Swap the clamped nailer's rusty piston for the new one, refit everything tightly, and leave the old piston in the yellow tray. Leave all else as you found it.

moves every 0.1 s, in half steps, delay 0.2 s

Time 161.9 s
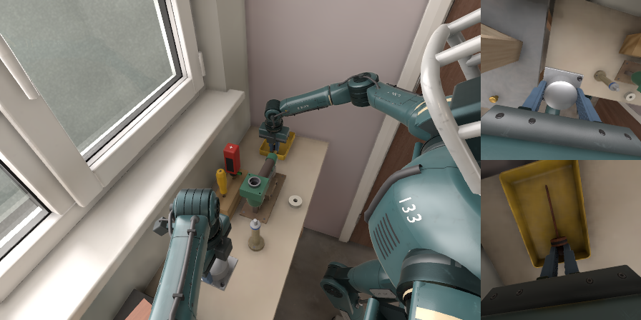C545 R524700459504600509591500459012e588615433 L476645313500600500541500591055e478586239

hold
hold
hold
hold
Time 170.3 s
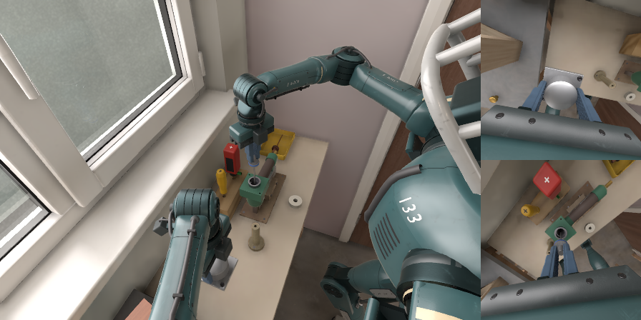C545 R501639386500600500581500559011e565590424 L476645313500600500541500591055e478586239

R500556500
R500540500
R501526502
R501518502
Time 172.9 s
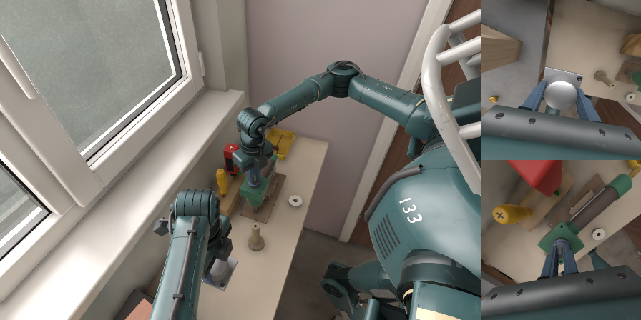C545 R501660386499600501581500558011e565600425 L476645313500600500541500591055e478586239

hold
R499500498
R499496498
R500490500
R500478500
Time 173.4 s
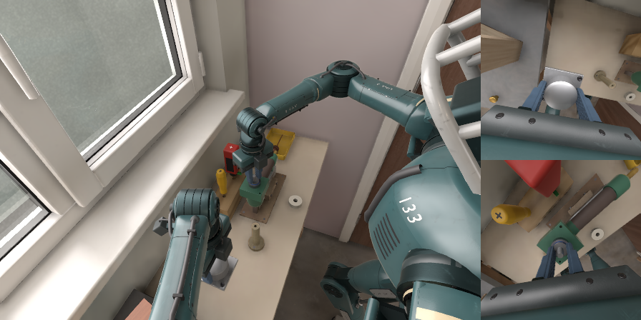C545 R501660386500600501581499558022e565600425 L476645313500600500541500591055e478586239

R500470500
R500474500
R500484500
R500492500
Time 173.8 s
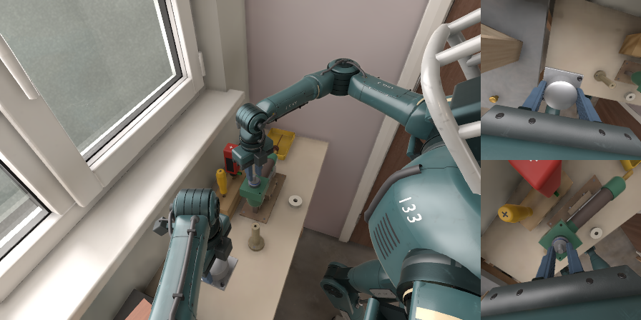C545 R501655386500600501581499558022e565598425 L476645313500600500541500591055e478586239

hold
hold
R500500500500500500478
hold
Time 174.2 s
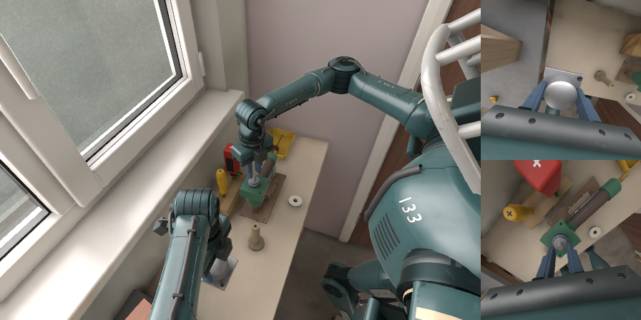C545 R501653386500600501581499558022e565597425 L476645313500600500541500591055e478586239

hold
hold
hold
hold
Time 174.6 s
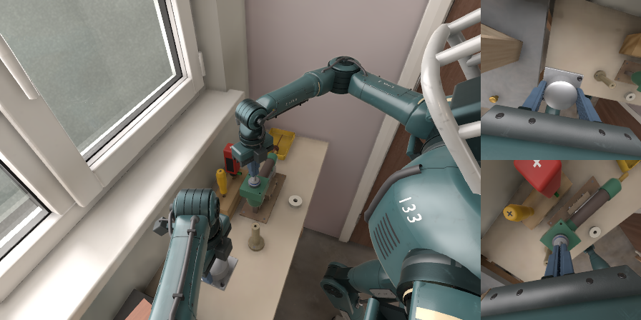C545 R501653386500600501581499558000e565597425 L476645313500600500541500591055e478586239

R500502500
R500506500
R500512500
R500516500
R500518500
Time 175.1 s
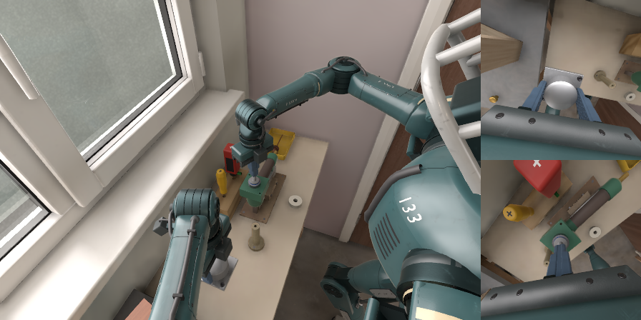C545 R501654386500600501581499558000e565597425 L476645313500600500541500591055e478586239

R500522500
R500530500
R500536500
R501544502
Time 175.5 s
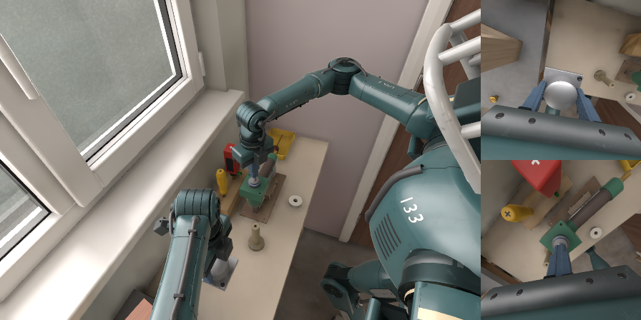C545 R501655386500600501581500558000e565598425 L477645313499600500541500591055e478586239

R501548502
R501552502
hold
hold
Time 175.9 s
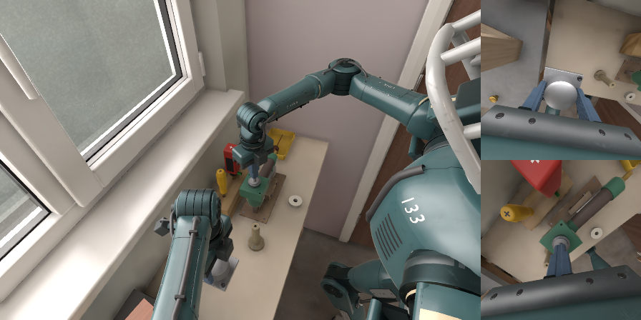C545 R501656386499600501581500558000e565599425 L477645313499600500541500591055e478586239

R501540502
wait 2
R501528502
R501516502499500498540
R501492502499500498540
R503472501500500500540
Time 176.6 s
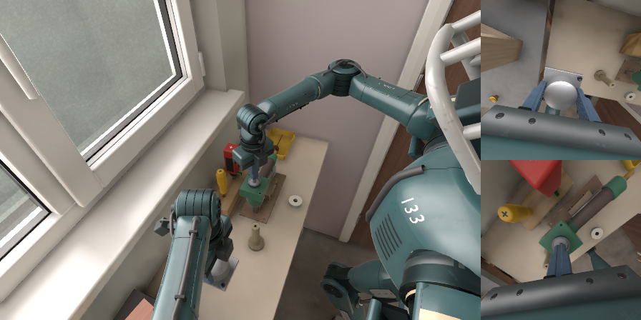C545 R501657386500600501581500558000e565599425 L477645313499600500541500591055e478586239

R514464503501500502540
R535476507500500500540
R561492515500500500538
R580504520
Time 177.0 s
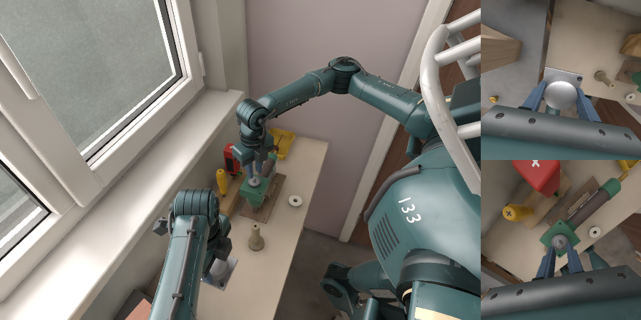C545 R502653386500600501581499558026e566597426 L476645313500600500541500591055e478586239

R587518521
R582536519e574510531
R568564517e562518523
R556586515
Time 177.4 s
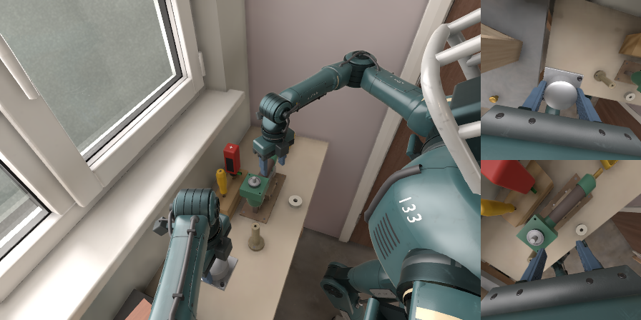C545 R518653390500600501581500558062e580597433 L476645313500600500541500591055e478586239

R546600511
R538602508
R532594508
R527582508
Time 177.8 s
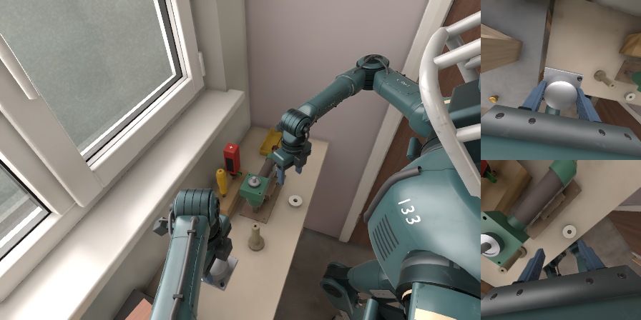C545 R531670393500600501581500558064e591604436 L476645313500600500541500591055e478586239

R518558506
R512534502
R505516502
hold
